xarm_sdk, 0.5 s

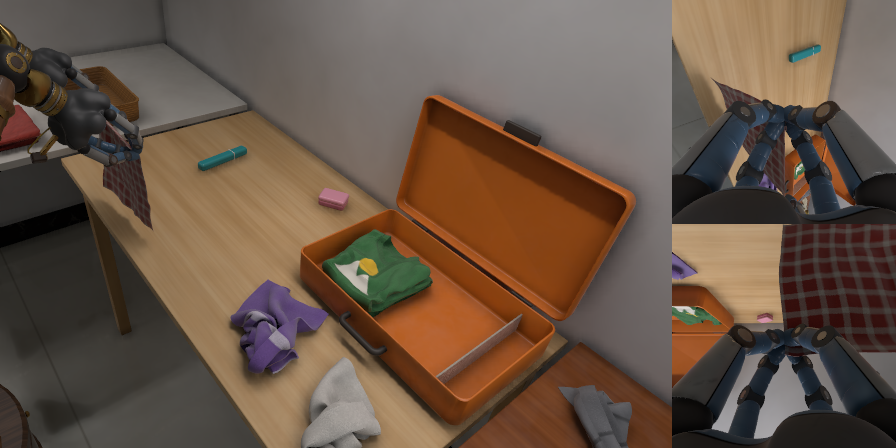R 679 -103 265, 67 -1 -74, 53 70 47, 3, tips 0 -10 177, 10 0 177, 1 12 178, -7 1 175. L 680 126 264, 67 0 -74, 53 70 47, 0, tips 0 10 177, 10 1 176, 1 -10 177, -11 1 177. Base. Camera 369 -1096 850, 54 58 -61, 77 -63 8
right.set_servo_cartesian([678.8, -102.7, 265.2, 147.5, 28.3, 126.1])
right.set_gripper_position(11)
right.move_thumb(0.0, -10.0, 177.3)
right.move_index(10.1, -0.4, 176.9)
right.move_middle(0.7, 12.2, 177.9)
right.move_ring(-7.1, 1.4, 174.6)
left.set_servo_cartesian([679.7, 126.2, 264.3, 147.5, 28.1, 126.1])
left.set_gripper_position(0)
left.move_thumb(0.0, 9.9, 177.1)
left.move_index(9.7, 0.5, 175.9)
left.move_middle(0.8, -9.8, 176.5)
left.move_ring(-10.5, 1.0, 177.2)
base.move(0.0, 0.0, 0.0)

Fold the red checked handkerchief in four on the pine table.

right.set_servo_cartesian([679.0, -103.2, 264.7, 147.4, 28.4, 126.1])
right.set_gripper_position(0)
right.move_thumb(0.0, 9.1, 164.6)
right.move_index(-18.3, 0.3, 156.6)
right.move_middle(-0.1, -17.8, 156.5)
right.move_ring(17.0, -0.2, 157.0)
left.set_servo_cartesian([679.9, 126.6, 263.7, 147.5, 28.1, 126.2])
left.move_thumb(0.0, -8.6, 164.5)
left.move_index(-17.0, 0.0, 156.3)
left.move_middle(0.2, 18.5, 155.8)
left.move_ring(18.6, -0.1, 155.2)
base.move(-0.1, 0.0, 0.0)
